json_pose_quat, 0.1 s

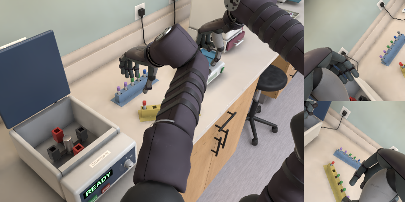R 406 -453 378, 0 1 -100, 100 -7 0, 14, tips 15 19 140, 16 60 140, 7 35 79, -8 32 69, -22 32 62. L 505 -240 361, 23 4 -97, -91 36 -20, 53, tips 15 -8 140, 21 -76 141, 4 -76 140, -12 -77 136, -27 -80 121. Camera 49 262 868, 48 -59 -65, -77 -64 1
{"right": {"position": [0.406, -0.453, 0.378], "rotation": [0.004, -0.732, -0.681, -0.001], "gripper": 0.014, "thumb": [0.015, 0.019, 0.140], "index": [0.016, 0.060, 0.140], "middle": [0.007, 0.035, 0.079], "ring": [-0.008, 0.032, 0.069], "little": [-0.022, 0.032, 0.062]}, "left": {"position": [0.505, -0.240, 0.361], "rotation": [0.104, -0.565, 0.817, -0.051], "gripper": 0.053, "thumb": [0.015, -0.008, 0.140], "index": [0.021, -0.076, 0.141], "middle": [0.004, -0.076, 0.140], "ring": [-0.012, -0.077, 0.136], "little": [-0.027, -0.080, 0.121]}}

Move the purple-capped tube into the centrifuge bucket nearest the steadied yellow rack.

{"right": {"position": [0.438, -0.499, 0.343], "rotation": [0.001, -0.737, -0.676, -0.002], "thumb": [0.014, 0.020, 0.139], "index": [0.015, 0.064, 0.140], "middle": [0.006, 0.035, 0.079], "ring": [-0.009, 0.032, 0.070], "little": [-0.022, 0.032, 0.063]}, "left": {"position": [0.524, -0.291, 0.321], "rotation": [0.124, -0.534, 0.834, -0.062]}}
